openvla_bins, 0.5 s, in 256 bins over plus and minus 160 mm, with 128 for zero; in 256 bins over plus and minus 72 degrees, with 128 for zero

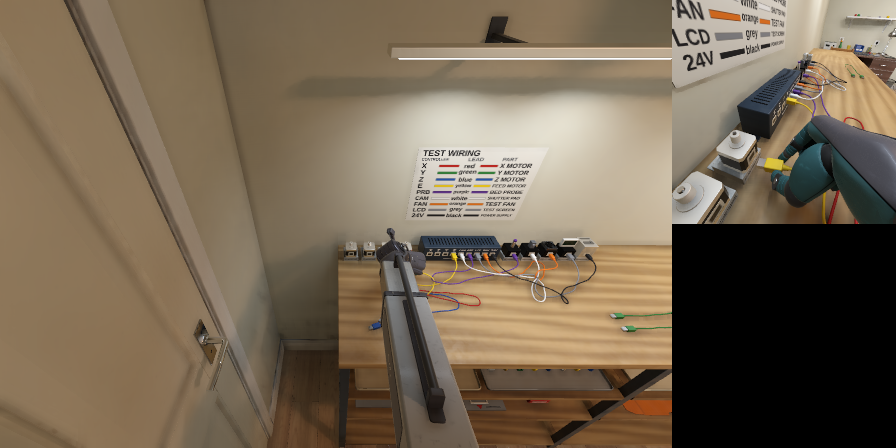R 267 143 1102, -5 31 95, 100 4 4, 0, tips 15 35 120, 16 62 122, 7 32 71, -8 29 64, -17 31 57. Base. Camera 1704, 0 -77 -64

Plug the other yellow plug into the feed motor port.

128 128 128 128 128 128 0 128 130 128 128 126 127 128 128 128 128 128 128 128 128 129 128 128 128
